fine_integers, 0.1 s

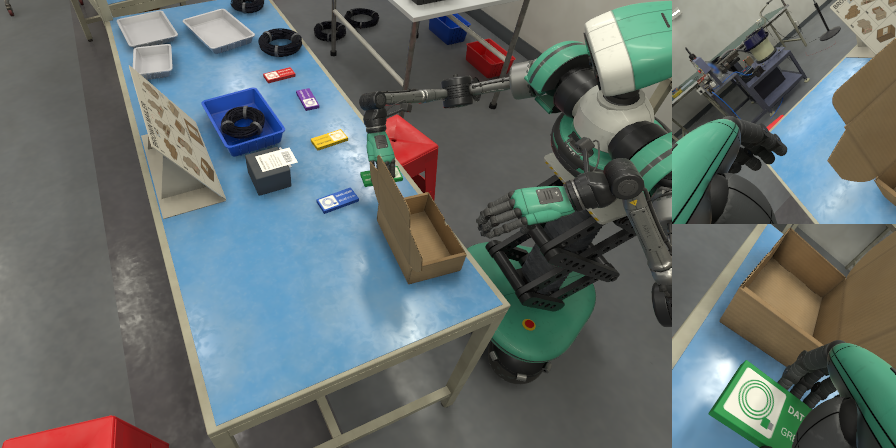R 576 -220 825, 0 -1 -100, 3 100 -1, 50, tips 14 15 124, 21 79 125, 4 79 125, -13 79 122, -27 76 109. L 516 241 1089, 22 -16 -96, -93 25 -26, 83, tips 15 3 124, 21 -96 126, 4 -96 125, -13 -96 122, -28 -97 106. Base. Camera 1025 718 1794, -20 -62 -76, -96 29 1
57575,-22042,82482,-432,-31397,81,4957,1436,1477,12416,2117,7936,12516,410,7932,12492,-1273,7861,12162,-2728,7613,10942,51577,24060,108932,-18285,24179,-4049,8343,1476,252,12423,2119,-9579,12566,390,-9603,12535,-1264,-9641,12179,-2780,-9686,10620,0,0,0

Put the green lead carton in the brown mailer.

55707,-19500,84042,-3171,-31281,-34,3464,1427,3267,12122,2097,6933,12409,417,7472,12413,-1206,7484,12079,-2734,7595,10943,51594,24061,108924,-18285,24174,-4048,8357,1494,193,12428,2115,-9596,12564,399,-9645,12508,-1269,-9657,12178,-2781,-9712,10642,-1,3,-2
